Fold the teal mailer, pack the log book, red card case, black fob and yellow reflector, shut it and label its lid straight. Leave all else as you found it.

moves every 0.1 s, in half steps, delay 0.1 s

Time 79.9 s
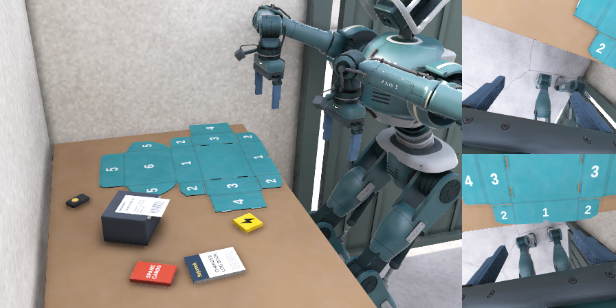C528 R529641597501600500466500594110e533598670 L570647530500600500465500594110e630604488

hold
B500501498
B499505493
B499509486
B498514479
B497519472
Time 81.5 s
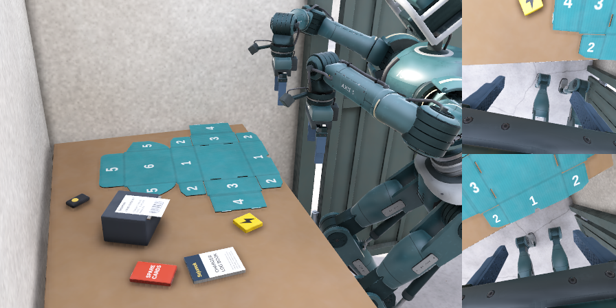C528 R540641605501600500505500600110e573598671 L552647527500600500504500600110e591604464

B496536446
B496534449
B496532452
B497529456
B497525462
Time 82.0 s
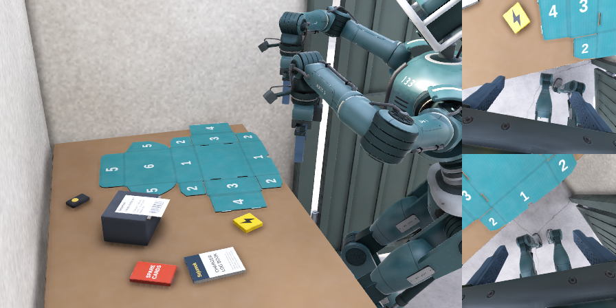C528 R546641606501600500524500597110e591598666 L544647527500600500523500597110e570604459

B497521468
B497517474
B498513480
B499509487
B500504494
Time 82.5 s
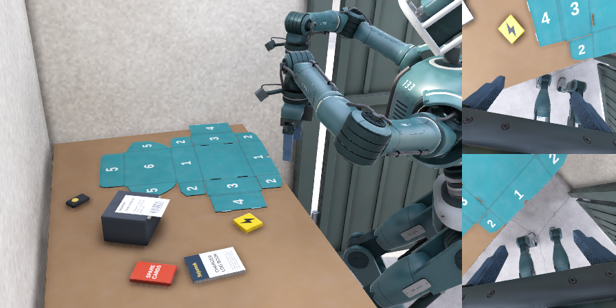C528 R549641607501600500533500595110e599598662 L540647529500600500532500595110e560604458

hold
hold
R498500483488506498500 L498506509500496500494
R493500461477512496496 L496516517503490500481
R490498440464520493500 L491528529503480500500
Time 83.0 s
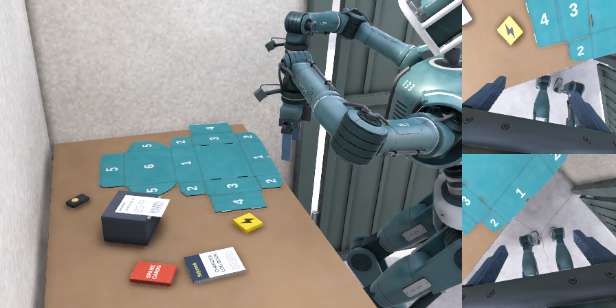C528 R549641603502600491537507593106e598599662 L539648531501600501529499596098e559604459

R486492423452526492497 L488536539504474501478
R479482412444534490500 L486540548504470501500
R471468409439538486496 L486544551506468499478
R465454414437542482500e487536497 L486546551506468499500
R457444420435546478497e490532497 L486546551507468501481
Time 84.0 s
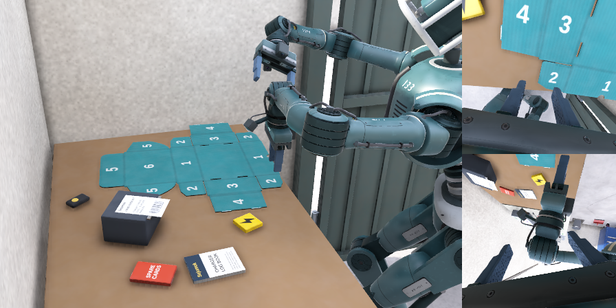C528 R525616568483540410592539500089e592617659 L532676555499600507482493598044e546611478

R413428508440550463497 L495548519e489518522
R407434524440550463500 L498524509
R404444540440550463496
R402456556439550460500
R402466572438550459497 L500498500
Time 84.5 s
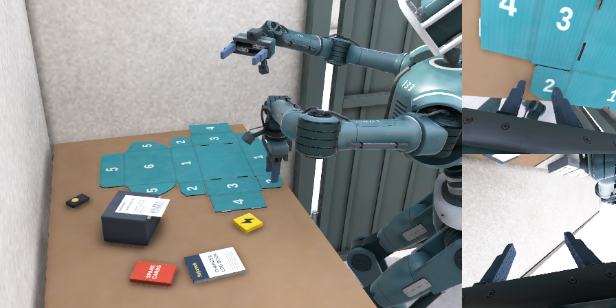C528 R500600576448502415585490448082e591621658 L531683557498600508482492598044e545613481

R404480584439550457500
R409494594439550457497
R416508602439550457500
R422524607440550456496
R431542612442550454500
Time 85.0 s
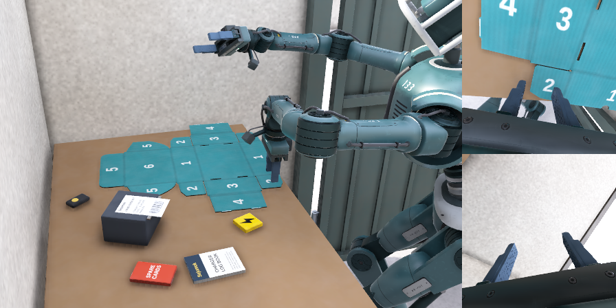C528 R476600601413491451540429442072e592613659 L531683557498600508482492598044e545613481

R443554613440550456497
R456570616442550454500
R468580611443550456496
R483582595449546458500e495450459
R495584581454542462500e491458454
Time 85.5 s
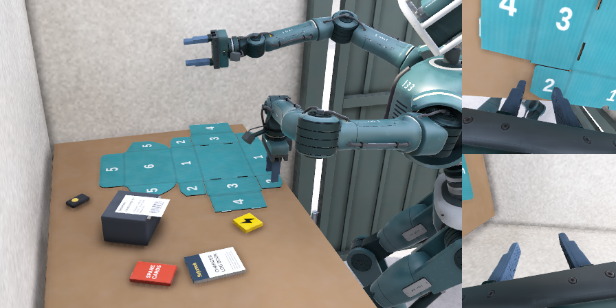C528 R466618630401514493487402483065e592597651 L531683557498600508482492598044e545613481

R504578568460536467497e491458445
R510562550468530473500e491464448
R512552539475526477500e493484468
R513552534477524478500e493502489
R516560534472526477497e495518509
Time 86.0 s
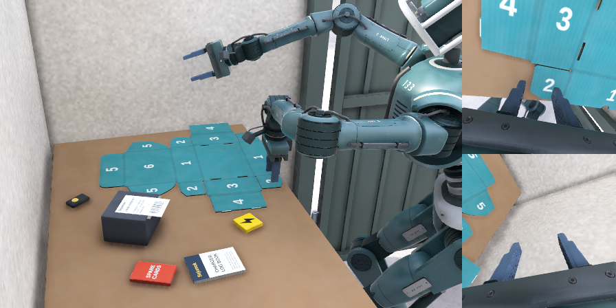C528 R468634643408537511465408515062e590591642 L531683557498600508482492598044e545613481

R531582538464534468500e498542534
R548604542453544459496e499562548
R563614537449548452500e498566543
R573608524450548451497
R582598511454548449500
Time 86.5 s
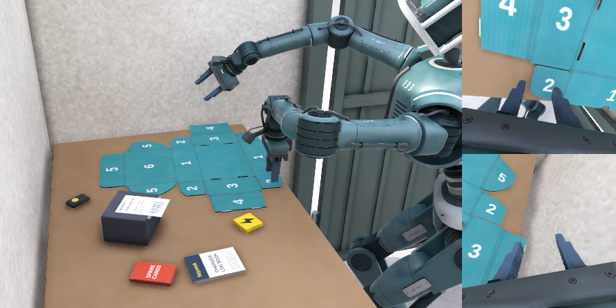C528 R479658653433572520452438562052e589602650 L531683557498600508482492598044e545613481

R588590500457546449496
R594578487458546447500
R595564480461544447500
R587548473467536452500
R573534475473528460497e497516497
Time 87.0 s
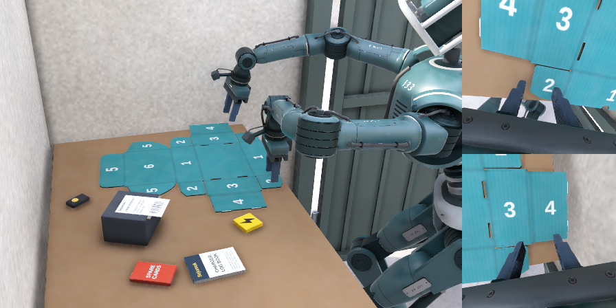C528 R504679650481598504468490594048e588612652 L531683557498600508482492598044e545613481

R553518479481520469500
R536510485487514479500
R519504493493508489500
hold
hold
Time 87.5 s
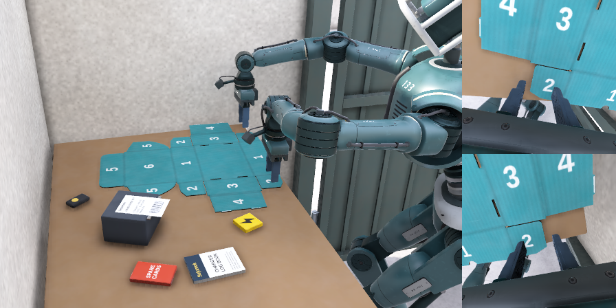C528 R515683646501600492482508598045e588615652 L531683557498600508482492598044e545613481

hold
R500526497 L497524503
R501548493 L496544505
R500550490 L496544505
R501530493 L498530506
R503514490 L500516510
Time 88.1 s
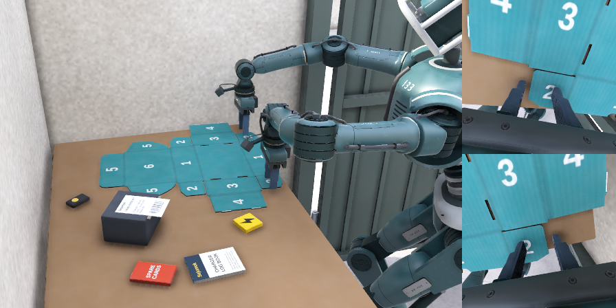C528 R515690645501600492481508598045e587619652 L531690558498600508482492598044e544616483

R503506487 L497506513
R501504486 L497506516
R500504487 L497504516
R500504490498498499500 L503504515503498500500
R501502496498494499500 L513502513503494500500
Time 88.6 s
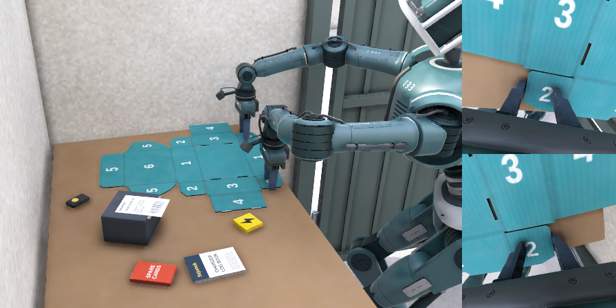C528 R515692642501600493482507598046e587619652 L530691560499600506482494598045e543617486

R501502496498490499500 L524502515504492501500
R501502496497490500500 L531502516504490501500
R501502496497488500500 L537502518504488498500
R503502497497486500500 L540502520504486498500
R501502496498486499500e498494493 L539502519504486498500
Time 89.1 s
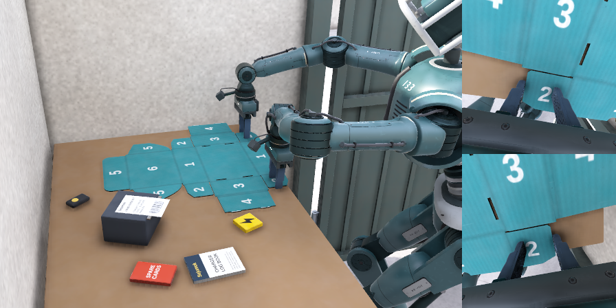C528 R515692643502600494474507596046e587619652 L537691562498600506473494596045e542617488

R501502496498486499500 L536502519504488498500
R499502494497490500500 L527502514503492500500
R501502493496492499500 L521502512503494500500e499494504
L512502510
R501502493 L506502508504498498500
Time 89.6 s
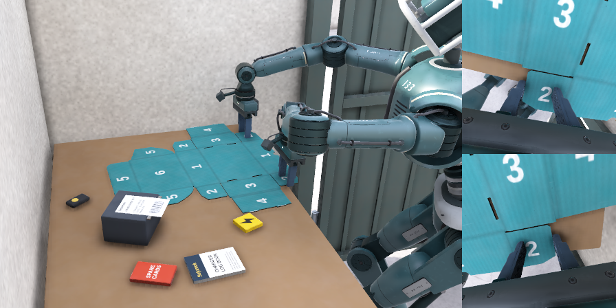C528 R515692643502600493466507594046e587619651 L543691565497600505466494594045e542616490

hold
hold
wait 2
R501498493500498500500 L503498505
R501492493 L502492507501500498500
R502484491502500501500 L499484507
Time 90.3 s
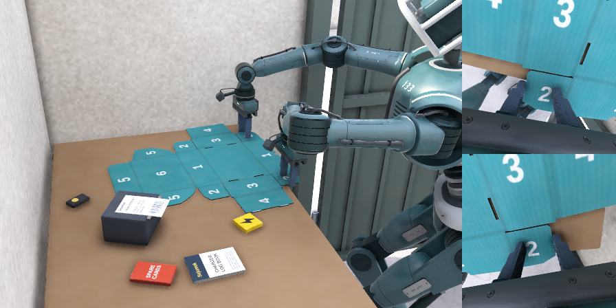C528 R515691643502600494465506593046e587618651 L544691565498600505465494594045e542616491

R503478490 L498476509500500500500
R503472487 L497470510
R506472484494498498500 L494468513506500502500
R507470479488498495500 L493466518512500505500
R509470476481498492500 L491464521519500508500
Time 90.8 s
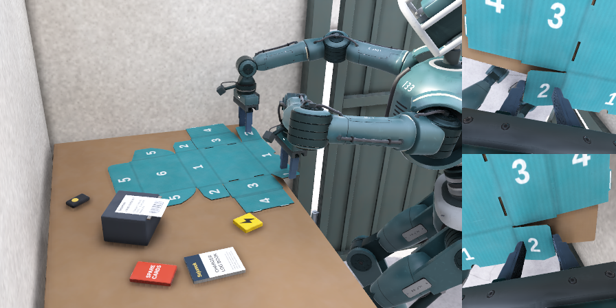C528 R516685642502600494465506593046e588615652 L544684567498600506465494593046e542614491

R510470472475500490500 L490466525526500509500
R511472468469500487500 L487466531532500511500
R515474460463498485500 L484470538535500514500
R517480454460498485500 L481474544538500513500e507504472
R518488447463498485500 L481484552538500513500
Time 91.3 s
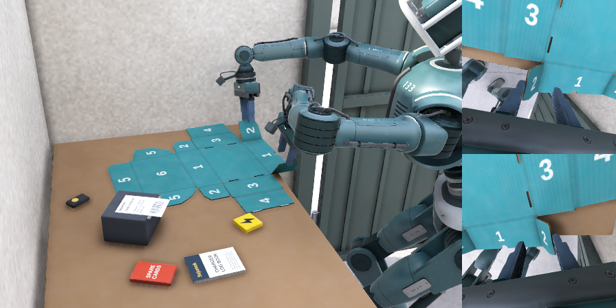C528 R518675635510595470467531589046e587616651 L541674573488595529466469589045e544612484

R520498444467498486500 L480496556532502511500
R521514440478498489500 L478512557521502507500
R520530441e509506518 L478528557509500502500
R517548452e512504517 L482546550
R513540462 L484538541
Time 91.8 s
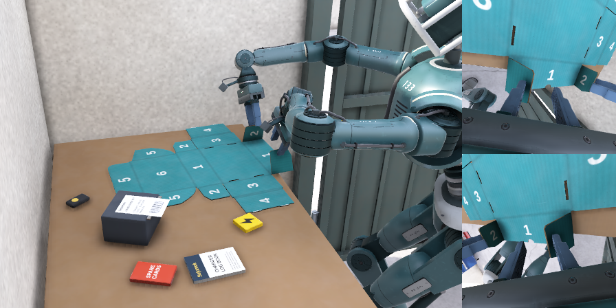C528 R524677620518587454469550581045e588618653 L535676588483587546469451581044e542616489

R510538475 L493538521
R503540490 L496542507
R501536498 L497536503
R500526500 L500526503
R500516500 L500516500
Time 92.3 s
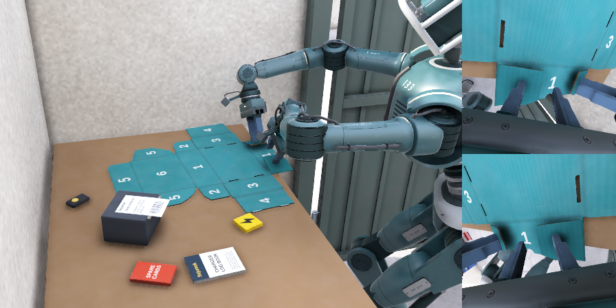C528 R525686617518587453469550581045e588623653 L534685591482587547470450581044e541622493

L500508500
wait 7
R499500502 L500498500
R499484502502500501500 L500482497498500499500
R496466507504500501500 L502466494496500499500e501472498
R491452524510500503500 L506466484489498501500
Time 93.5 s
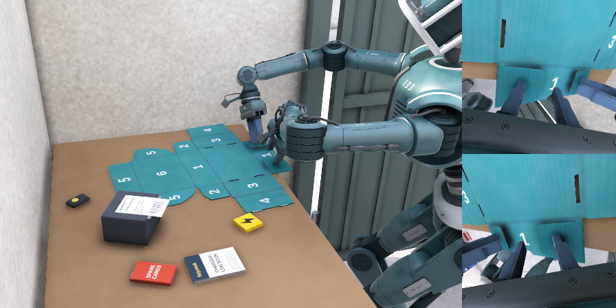C528 R525684617517587454469549581045e588621654 L534683591483587546469451581044e541619493

R484454541515500507500 L510480472483496504500
R478464557521500509500 L513488462475492508500
R476474561528500510500 L514488457470490511497
R477474538526500509500e493466481 L514494465470492514500
R477466515522502508500 L510502475470492517497
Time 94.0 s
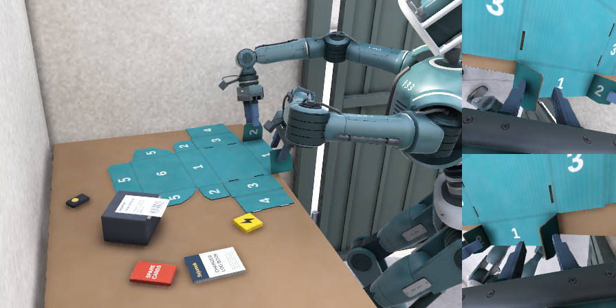C528 R520674630511595471466531589045e588613652 L538678582475593526467466588041e542611496

R482460522521506507500 L507506479469492519500
R491460545522510508500 L506506484469492519496e503472562
R508470574518516507500 L503510487471494520500
R524480593513520506500 L502512491474496522496
R527488587509518502500e536480545 L501514496474496525500
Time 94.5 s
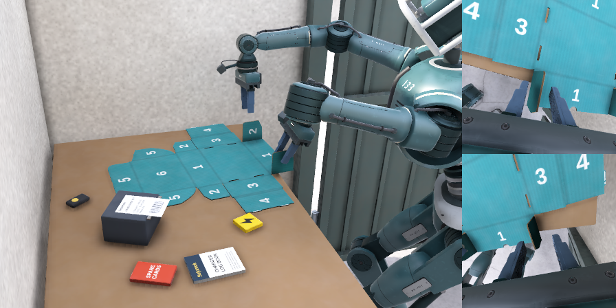C528 R518665639504599487472513595045e590606653 L539680577459591501466483592036e542606509

R519492562507514501500 L500512497474496525496
R509496530 L498512496475498524500
L498514496475498524490
L500514497480498527500
L497514497483498530492
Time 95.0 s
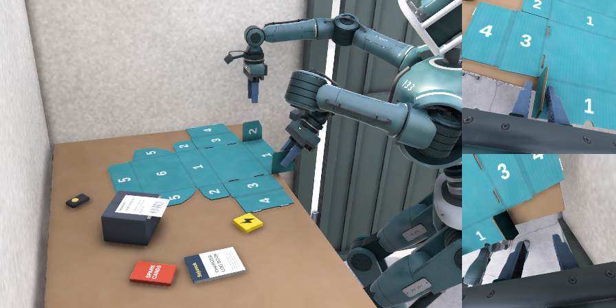C528 R522663653501600492482508598045e596603660 L539683576440577479465498594019e545606528

L494512498488500527500
L496510499492500522500
hold
L500502500499500504500
hold
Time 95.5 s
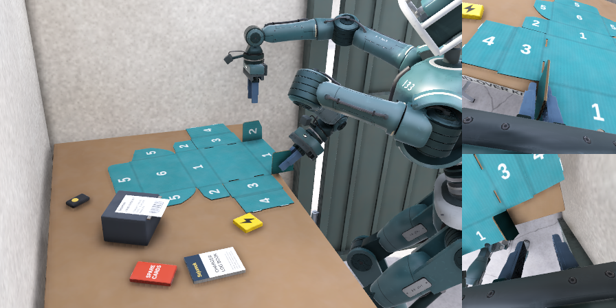C528 R522664653502600492482508598045e596603660 L538686576425560472464500593011e549610539

L500500500500502500488
hold
L500500500
hold
hold
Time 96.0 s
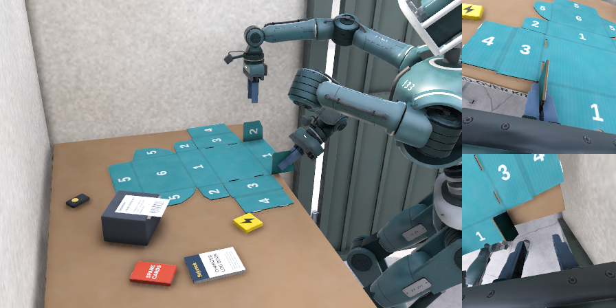C528 R522664653502600492482508598045e596603660 L538686576425560472465500594002e549609539

hold
L500498500502500491500e498490490
L497498500506500484500
L494496498509500476500
L493496496511500471500
L491496495512500466500
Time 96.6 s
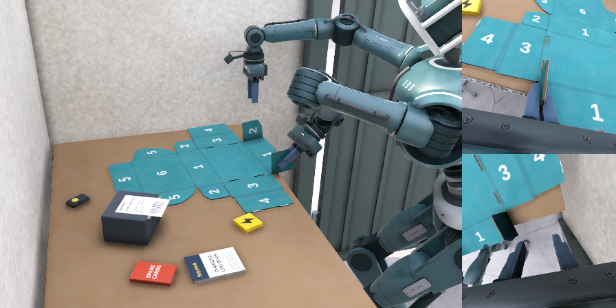C528 R522663653502600492482508598045e596603660 L537685576432568474465500594002e547607534

L490496497512500463500
L490498497512500463500
L490498497515498463500
L490500497513498462500
L488500495513500462500e493508445
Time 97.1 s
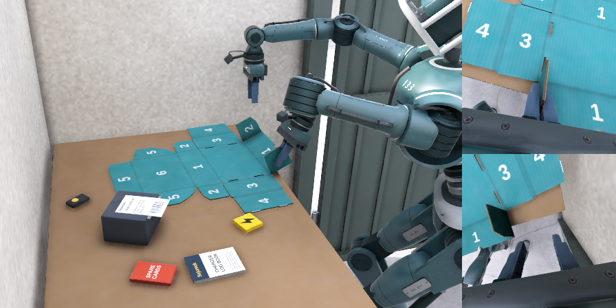C528 R522663653502600492482508598045e596603660 L535683575460590485465500594002e542608514

L491502495513500462500e495512449
L491504495513500462500
R500500500 L491504495513500462500
L491506495512500463500
L490508497512500463500
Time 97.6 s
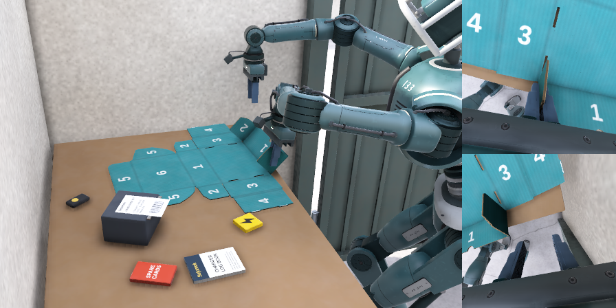C528 R522663653502600492482508598045e596603660 L532683574489599496465500594002e541611504

L488508495512500463500
L489510494513500462500
L491512495514500465500
L491512495514500465500
L491514495512500463500
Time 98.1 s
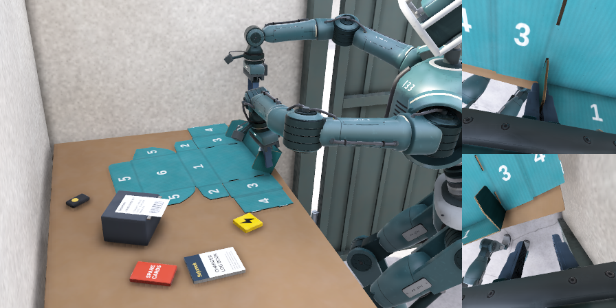C528 R522663653501600492482508598045e596603660 L530683573525596510465500594002e540622498

L493514496512500463500
L493516496512500466500
L494516498513500469500
L497516497510500472500
L498516499508500478500
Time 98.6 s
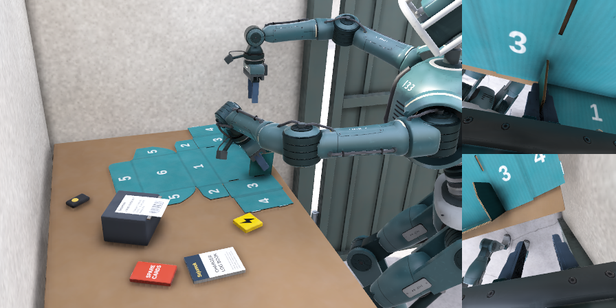C528 R522663653501600492482508598045e596603660 L527684572555581521465499593002e541631501

L500514500506500484500
L501514498503502490500
hold
hold
L500514497501500493510
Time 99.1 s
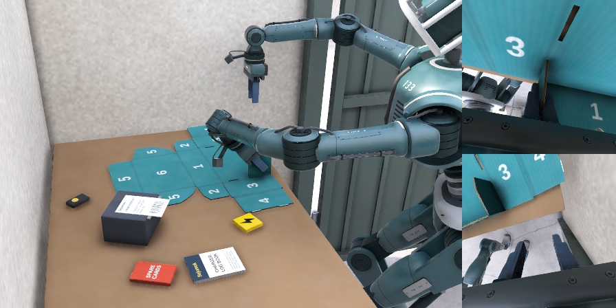C528 R522663653501600492482508598045e596603660 L527685572560576524465499593002e541633502

hold
hold
hold
L503498500501502498504
L498492499499500504500
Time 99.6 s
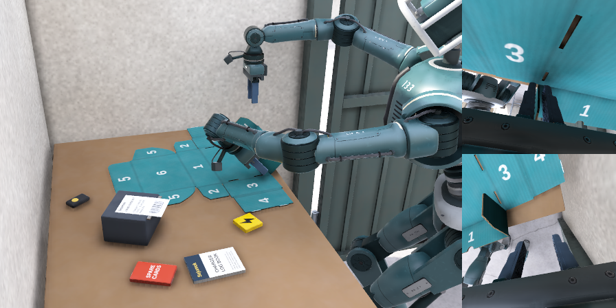C528 R522663653502600492482508598045e596603660 L527686572562575524464500593016e541634503

L490482497494500511510e498474496
L481466492492500519500e496458492
L476458488491500526509
L470458480489500532500
L468458476488500534505
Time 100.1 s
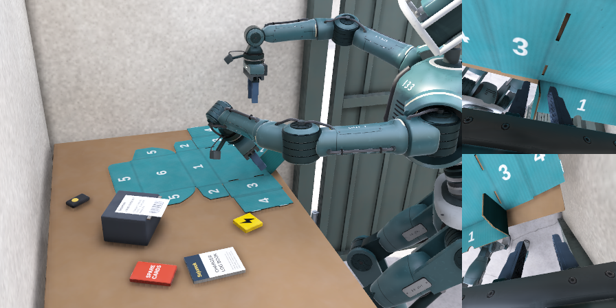C528 R522664653502600492482508598045e596603660 L523679569549585519465500594034e540624499

L482462478489502532500
L502468478490502531500
L535472482491504529500
L564474485493508528504e513460456
L584478489497510526500e514462457
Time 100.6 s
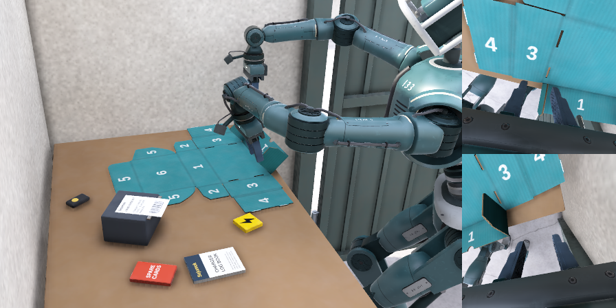C528 R522664653502600492482508598045e596603660 L522671564525596510466499594039e542615492

L596480491498510524500
L599480491498510524500
L600482489498510522500
L596484491499510514500
L589488490501510508500
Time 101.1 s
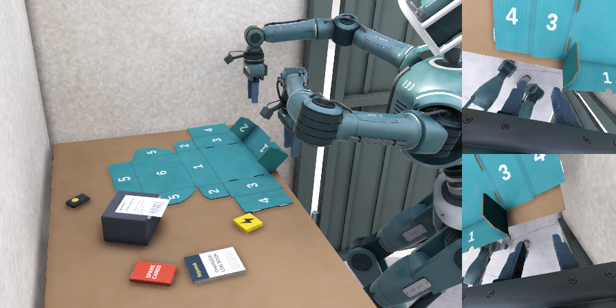C528 R522664653502600492482508598045e596603660 L547665562502600507476494597043e545607484

L570492493502508504500e504482501
L545496496e503486503
L523500498
L507500501
hold
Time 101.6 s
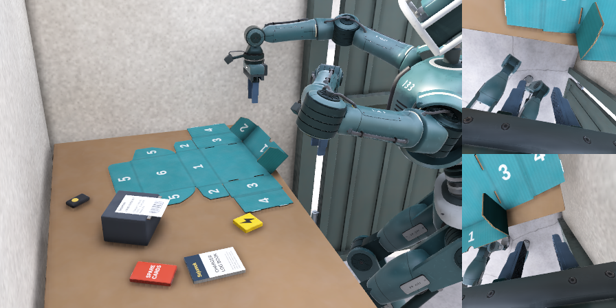C528 R522664653502600492482508598045e596603660 L563663560498600507481492598043e546603484

hold
B501501500
B506505504
B516512513
B527520522
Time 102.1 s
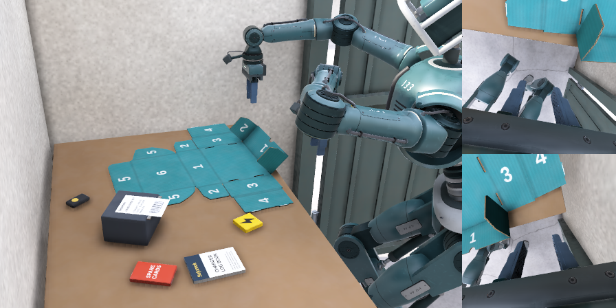C528 R518663650501600492480508598045e591603658 L560663558498600507480493598043e544603481

B535527529
B540532533
B541533534
B539530532
B533525528
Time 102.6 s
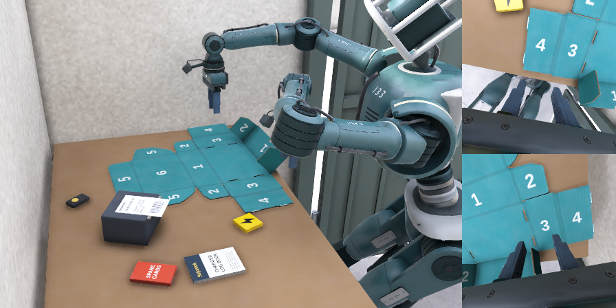C528 R482664625503600493469508595045e555603642 L535663538498600507468492595043e529603460

B524518520
B513510511
hold
hold
hold
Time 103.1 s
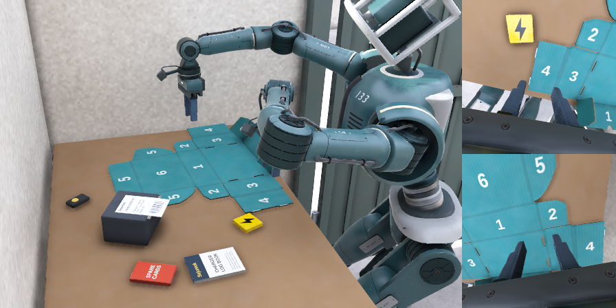C528 R472664616503600493465508593045e544603635 L528663531497600507465492593043e525603453

hold
hold
hold
R494508511 L500510500
R487518523 L497524500500502500500
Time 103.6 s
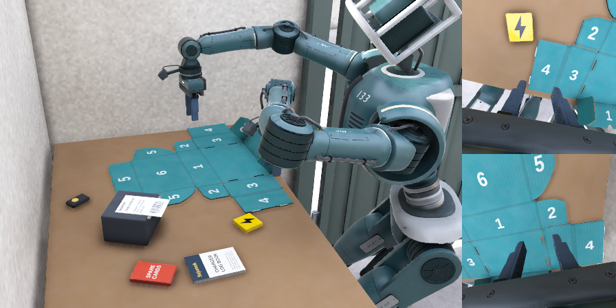C528 R472664616503600493465508593045e543603635 L528664531497600507465492593043e525603453

R478536536500502500500 L496544502
R471550544 L497558500
R473564542 L497564500
R478568533 L497562500500502500500
R485556524 L497548500
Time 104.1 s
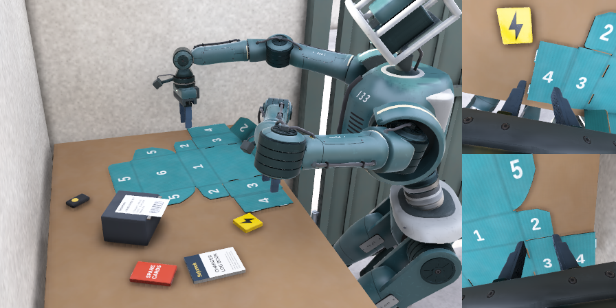C528 R465678626503600492466508594045e539616630 L527678531498600507466493594043e522611454

R491538514 L498530499
R496518505 L500514500
hold
L500500500
hold
L500500500
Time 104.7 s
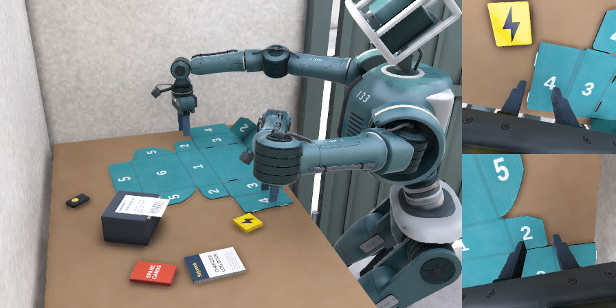C528 R464683628503600493466508594045e537620628 L527682531498600507466493594043e522613455

hold
R500514500 L499512502
R500536497500502500500 L499536504502500501500e495512509
R499548494 L498546506
R499538494 L498538506
R502522491 L496522507
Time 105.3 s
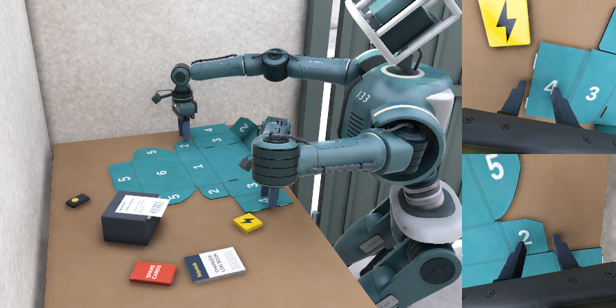C528 R464690627503600493467508594045e537624627 L527689532497600507466492594043e520617457

R505508488 L495508512
R506504487 L494504516
R505504488 L494504516
R503504490 L494504513
hold
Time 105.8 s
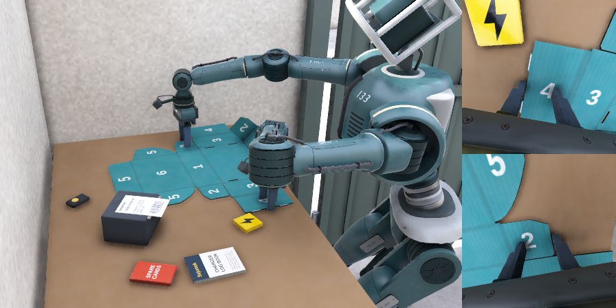C528 R465692625502600493467507594046e538623629 L526691534498600506466493594044e519617460

L496500507
L496494507503500500500
L495486509502500501500
L495476509499500502500
L494470511
